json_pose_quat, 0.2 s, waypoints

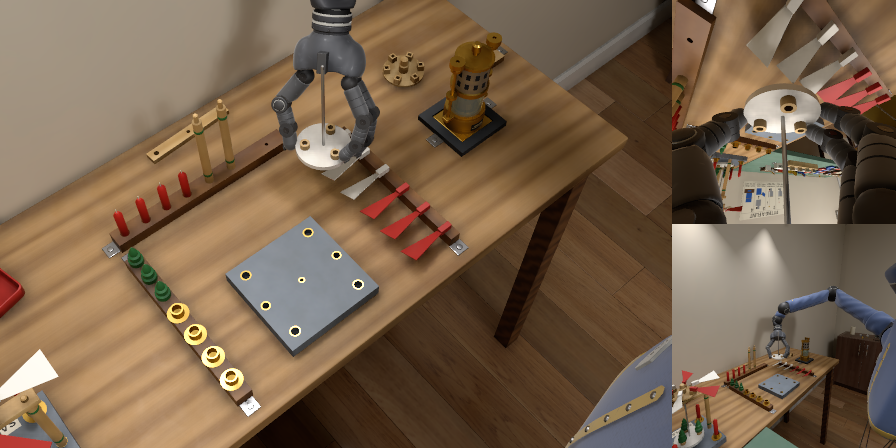R 730 -104 965, -30 46 -84, -89 -44 8, 78, tips 0 -56 176, 15 50 178, -15 39 178. Base. Camera 193 506 1972, 35 -42 -84, -76 -64 0
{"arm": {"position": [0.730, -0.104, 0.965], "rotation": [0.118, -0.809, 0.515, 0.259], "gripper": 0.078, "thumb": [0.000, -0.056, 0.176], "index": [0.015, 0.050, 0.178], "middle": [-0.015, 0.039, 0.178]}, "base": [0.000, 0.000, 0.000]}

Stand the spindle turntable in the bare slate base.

{"arm": {"position": [0.679, -0.085, 0.970], "rotation": [0.113, -0.810, 0.513, 0.261], "gripper": 0.063, "thumb": [0.000, -0.048, 0.176], "index": [0.015, 0.044, 0.177], "middle": [-0.015, 0.031, 0.176]}}
